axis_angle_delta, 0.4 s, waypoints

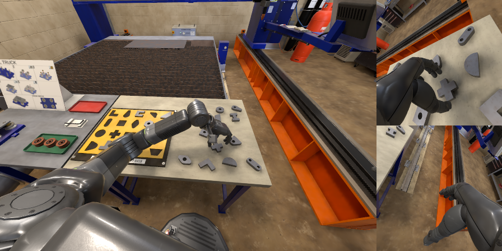R 332 -401 1062, 0 0 -100, 100 0 0, 96, tips 15 -12 123, 21 106 124, 4 106 125, -13 107 122, -28 104 102. L 455 18 901, 0 0 -100, -58 82 0, 66, tips 15 -6 125, 24 -87 125, 6 -87 126, -10 -40 66, -21 -39 59. Base. Head 20 45. Camera 84 26 1391, 64 24 -73, 34 -94 -1

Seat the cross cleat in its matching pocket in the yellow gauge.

right position: 0.0 0.0 0.0; thumb: 0.0 0.0 0.0
left position: -0.1 0.1 -2.1; rotation: 0.58 0.81 0.04 0.1; gripper: 6.6; thumb: 0.0 0.0 0.0; index: 0.0 -0.1 0.1; middle: 0.0 0.0 0.0; ring: 0.0 0.0 -0.1; little: 0.0 0.0 0.0
base: 0.0 0.0 0.0
